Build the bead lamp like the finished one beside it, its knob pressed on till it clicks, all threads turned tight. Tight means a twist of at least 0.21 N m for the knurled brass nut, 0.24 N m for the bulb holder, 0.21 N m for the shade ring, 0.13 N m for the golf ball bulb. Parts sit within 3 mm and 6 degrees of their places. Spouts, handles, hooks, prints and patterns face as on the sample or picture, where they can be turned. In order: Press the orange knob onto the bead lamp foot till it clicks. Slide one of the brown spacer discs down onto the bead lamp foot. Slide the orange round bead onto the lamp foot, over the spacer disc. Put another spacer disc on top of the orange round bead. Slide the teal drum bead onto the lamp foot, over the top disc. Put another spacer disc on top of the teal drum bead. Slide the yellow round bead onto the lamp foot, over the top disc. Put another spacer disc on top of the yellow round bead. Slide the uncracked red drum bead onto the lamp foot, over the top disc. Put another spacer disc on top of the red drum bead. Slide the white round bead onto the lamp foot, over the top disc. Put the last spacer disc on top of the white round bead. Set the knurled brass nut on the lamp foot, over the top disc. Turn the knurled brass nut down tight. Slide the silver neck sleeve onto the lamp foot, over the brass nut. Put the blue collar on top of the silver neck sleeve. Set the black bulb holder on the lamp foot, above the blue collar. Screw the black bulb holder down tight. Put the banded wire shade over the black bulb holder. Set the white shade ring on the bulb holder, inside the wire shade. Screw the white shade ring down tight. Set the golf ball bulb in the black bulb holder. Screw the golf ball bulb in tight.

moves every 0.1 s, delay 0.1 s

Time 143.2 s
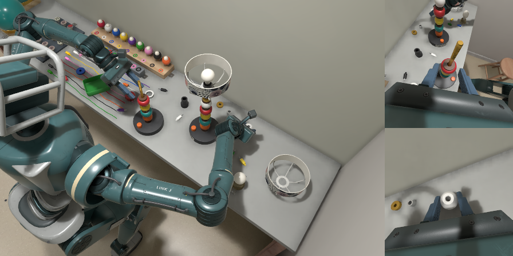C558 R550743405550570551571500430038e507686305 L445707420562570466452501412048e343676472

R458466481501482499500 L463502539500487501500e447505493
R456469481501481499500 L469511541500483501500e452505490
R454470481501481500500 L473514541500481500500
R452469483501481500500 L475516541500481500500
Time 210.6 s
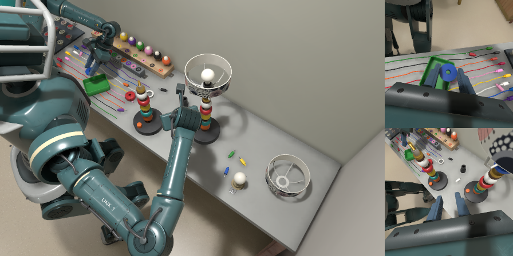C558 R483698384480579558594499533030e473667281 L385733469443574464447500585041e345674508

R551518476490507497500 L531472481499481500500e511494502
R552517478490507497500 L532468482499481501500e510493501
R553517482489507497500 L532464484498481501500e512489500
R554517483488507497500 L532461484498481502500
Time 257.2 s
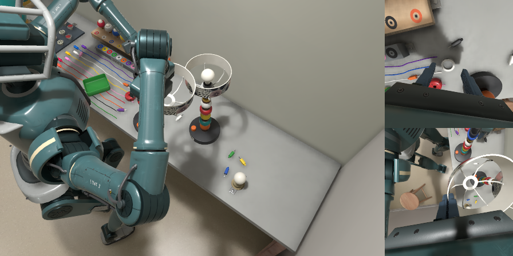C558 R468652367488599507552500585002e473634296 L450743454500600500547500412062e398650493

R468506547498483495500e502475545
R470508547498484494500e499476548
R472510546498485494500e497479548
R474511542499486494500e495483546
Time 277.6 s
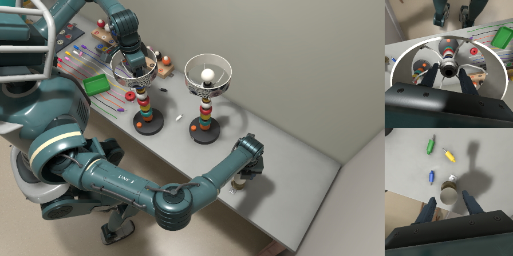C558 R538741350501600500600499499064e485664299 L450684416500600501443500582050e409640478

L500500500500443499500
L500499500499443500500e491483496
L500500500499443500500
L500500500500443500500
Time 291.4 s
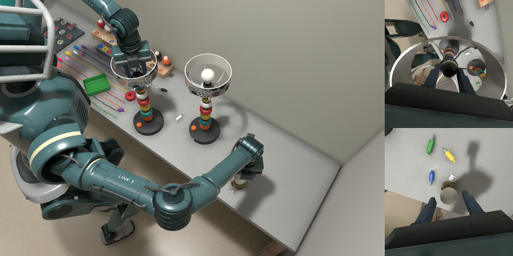C558 R538741350501600500600499499064e485664299 L451684416500600500598500522041e390606455

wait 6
L500501500
hold
hold
L500502500500507500509
L500502500500514500500
L500502500500520500500
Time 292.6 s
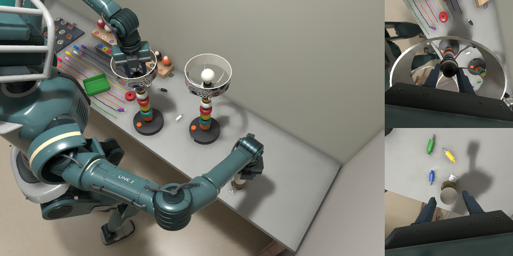C558 R538741350501600500600499499064e485664299 L451684416500600500599500516040e390606455

L500502500500524500500
L500502500500526500500
L500502500500526500509
L500502500500526500500
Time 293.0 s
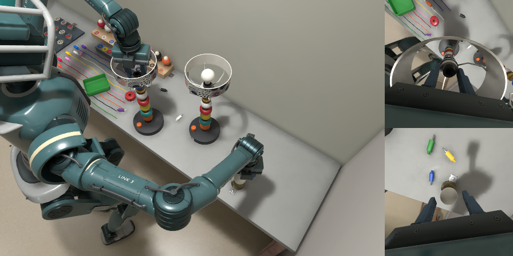C558 R538741350501600500600499499064e485664299 L451684416500600501598500482041e392609459

L501502500500527500500
L501502500499527500500
L501502500499527500500
L501501500500527500500
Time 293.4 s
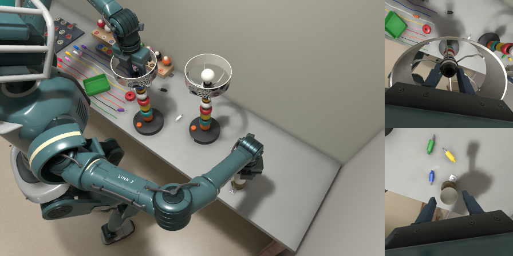C558 R538741350501600500600499499064e485664299 L450684416500600500585500447041e394612463

L501501500500526499500
L501501500500526499500
L501501500500527500500
L501501500500527500500
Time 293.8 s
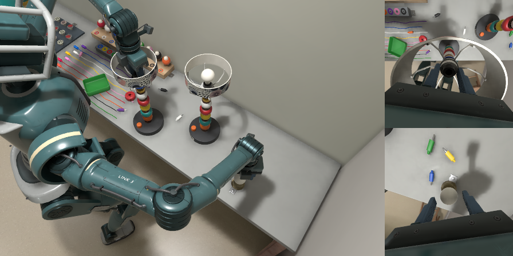C558 R538741350501600500600499499064e485664299 L450684416500600501559500419041e397616467

L501501500500526500500
L501501500500526500500e504507505
L501501500500527500500
L501501500500527500500
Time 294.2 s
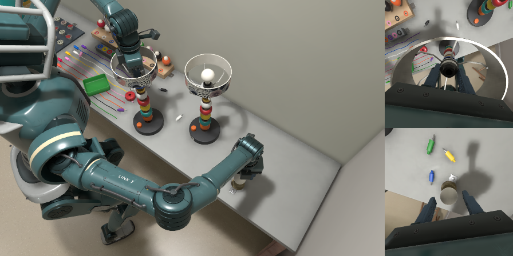C558 R538741350501600500600499499064e485664299 L450684416500600501525501403041e399619470

L501501500500526500500
L501501500500526500500
L501501499500527500500
L501501499500527500500
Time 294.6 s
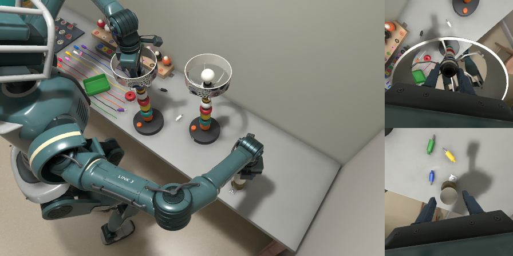C558 R538741350501600500600499499064e485664299 L450684416500600501488501401041e401623472

L501501499499527500500e503507504
L501501499499526500500
L501501499500526499500
L501501499500526500500
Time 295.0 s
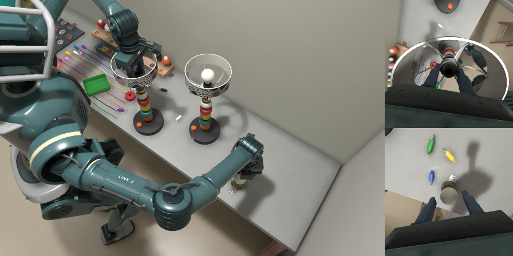C558 R538741350501600500600499499064e485664299 L450684416500600501456501410041e402626473

L501501499500527500500
L501501499499527500500
L501501499499527500500
L501501499499526500500
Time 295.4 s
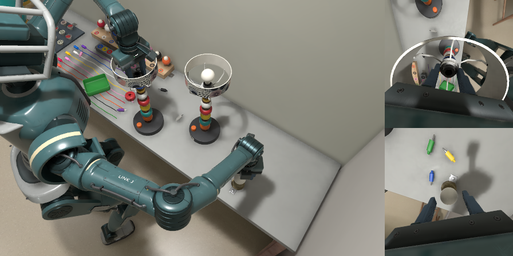C558 R538741350501600500600499499064e485664299 L450684416500600501423501436041e404629475

L501501499500526500500
L501501499500527500500
L501501499499527500500e503506502
L501501499499526500500
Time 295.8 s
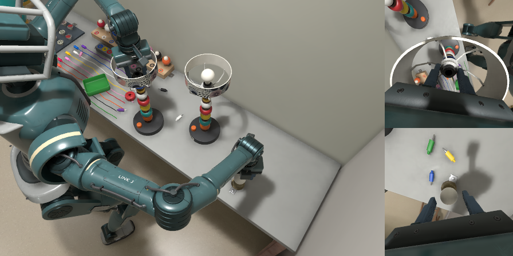C558 R538741350501600500600499499064e485664299 L450684416500600501406501465041e406633476

L500501499500526500500
L500501499500527500500
L500501499500527500500
L500501499499527500500
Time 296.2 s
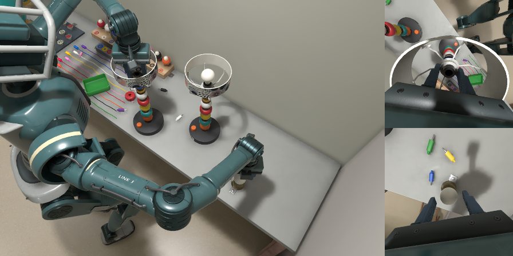C558 R538741350501600500600499499064e485664299 L450684416501600501400501507041e407635477

L500501499499527500500
L500501499500526500500
L500501499500527500500
L500501499500527500500e503505500
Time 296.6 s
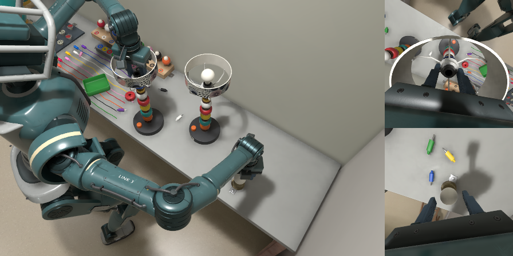C558 R538741350501600500600499499064e485664299 L451684416501600501410500543041e409639478

L500501499500527501500
L500501499500526501500
L500501499500527500500
L500501499500527500500
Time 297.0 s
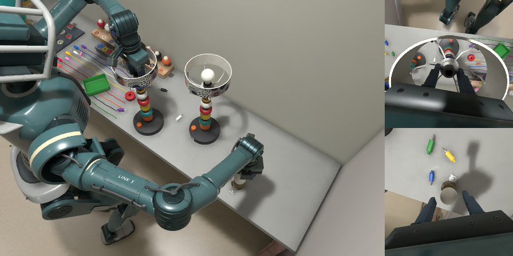C558 R538741350501600500600499499064e485664299 L451684416501600501432500573041e410641478

L500501499500527500500
L500501499500526501500
L500501499500526501500
L500501499500526500500e502504500
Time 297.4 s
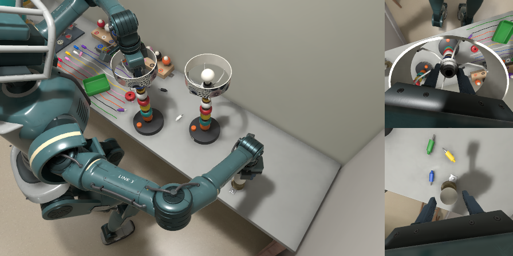C558 R538741350501600500600499499064e485664299 L451684416501600501464500593041e411645479

L500501499500526500500e499498500
L500501499500522500500e497492499
L500501499500517500500
L500501499500510500500
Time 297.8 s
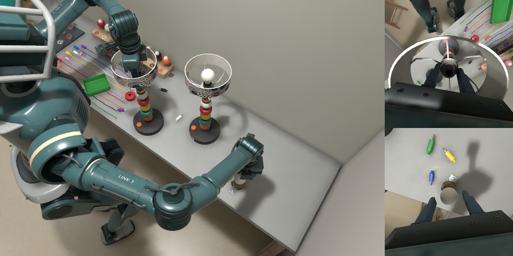C558 R538741350501600500600499499064e485664299 L451684416501600500497500600041e411644479

hold
hold
L500501499500500500510
hold
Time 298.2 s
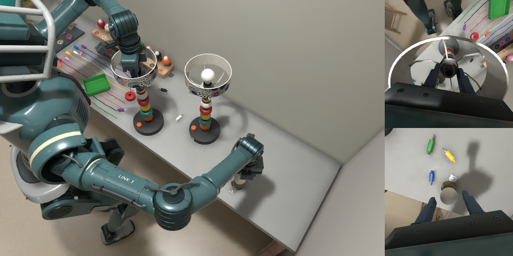C558 R538741350501600500600499499064e485664299 L451684416501600500503500600041e411644479

hold
hold
L500500500500498500500
L500500500500489500500
L500500500500477500500
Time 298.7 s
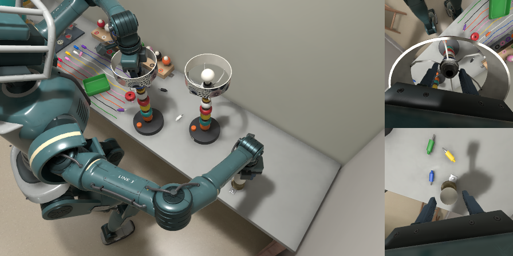C558 R538741350501600500600499499064e485664299 L451685415501600500502500600051e411644478

L500500501500465500500e495489499
L500499501500457500500
L500499500499453500500
L500500500500452500500
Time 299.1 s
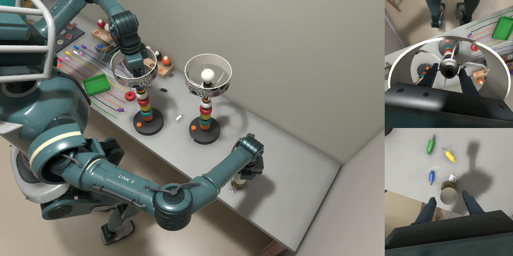C558 R538741350501600500600499499064e485664299 L451685416501600501458500591051e410640478

L500500500500453500500e493486497
L500500500500454500500
L500500500500460500500
L500500500500468500500
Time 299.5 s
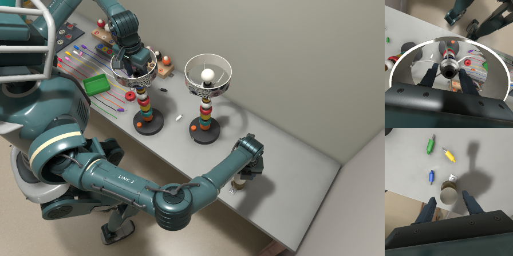C558 R538741350501600500600499499064e485664299 L451685416500600501410500544051e407635477

L500500500500482500500
hold
hold
L500500500500501499479
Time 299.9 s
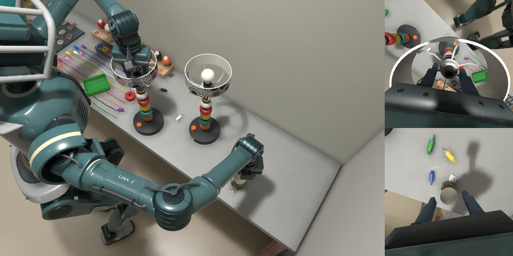C558 R538741350501600500600499499064e485664299 L451685416500600501401500515051e406633476

hold
L500500500500500500500
hold
hold
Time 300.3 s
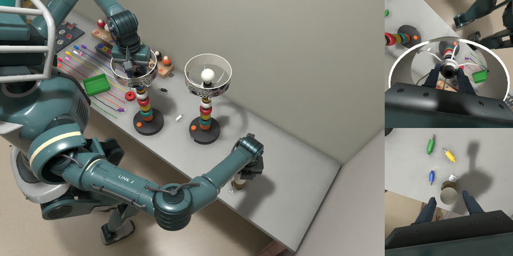C558 R538741350501600500600499499064e485664299 L450685416501600501401501516040e406633477

hold
L500500500500506500497
L500500500500513500500
L500500500500519500500
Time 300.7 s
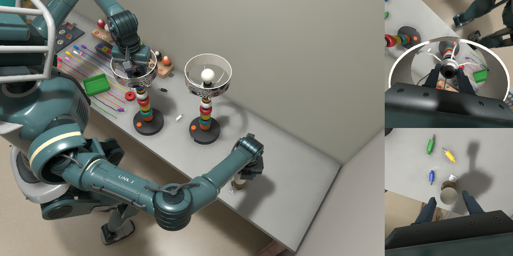C558 R538741350501600500600499499064e485664299 L450685416501600501402501521040e406633477

L500500500500523500509e502504501
L500500500500524500500
L501500500500525500500
L501500500500525500500
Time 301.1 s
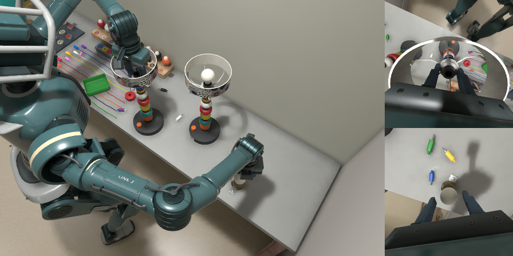C558 R538741350501600500600499499064e485664299 L450685416501600501412501547041e407636477

L501500500500525500500
L500500500500525500500
L501500500500523500500
L501500500500518500500
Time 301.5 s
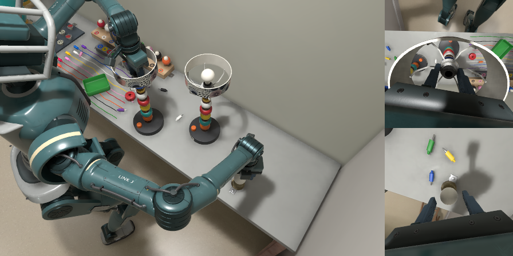C558 R538741350501600500600499499064e485664299 L450685416501600500438500578041e409639478

L501500500500512500500
L501500500500509500500
L501500500500508500500
L501500500500508500500
